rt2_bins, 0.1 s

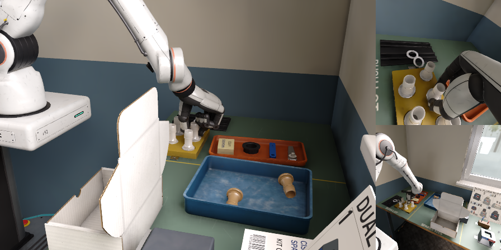R 546 193 41, -16 15 -98, 59 80 3, 13, tips 22 42 176, 22 89 177, 9 62 97, -14 58 86, -31 57 78. Base. Camera 866 -813 478, -30 88 -36, 95 33 0

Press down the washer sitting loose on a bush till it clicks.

0 128 128 129 128 128 128 216 128 124 128 128 133 128 128 127 131 128 128 130 128 127 130 128 128 128
